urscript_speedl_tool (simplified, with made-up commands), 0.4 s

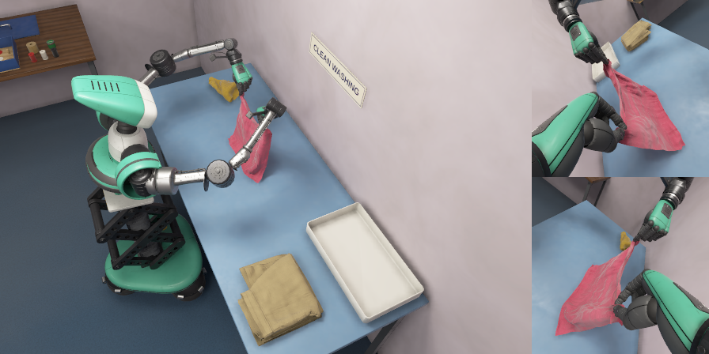R 12 1215 1271, 0 100 0, -34 0 94, 0, tips 14 43 122, 17 55 124, 6 45 62, -10 43 56, -22 42 51. L -94 1215 1502, 0 100 0, -50 0 86, 0, tips 10 -45 121, 17 -52 124, 6 -45 63, -10 -43 56, -22 -41 51. Base. Camera 2320, 2 77 63, 100 -2 0

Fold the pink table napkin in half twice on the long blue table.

right: speedl(in_tool([0.008, -0.001, -0.110, 0.00, 0.00, 0.00]), a=5)
right: rq_move(255)
right: set_thumb([0.000, 0.000, 0.000])
right: set_index([0.000, 0.000, 0.000])
right: set_middle([0.000, 0.000, 0.000])
right: set_ring([0.000, 0.000, 0.000])
right: set_little([0.000, 0.000, 0.000])
left: speedl(in_tool([0.008, 0.001, -0.111, 0.00, 0.00, -0.01]), a=5)
left: rq_move(255)
left: set_thumb([0.000, 0.000, 0.000])
left: set_index([0.000, 0.000, 0.000])
left: set_middle([0.000, 0.000, 0.000])
left: set_ring([0.000, 0.000, 0.000])
left: set_little([0.000, 0.000, 0.000])
set_base([0.000, 0.000, 0.000])
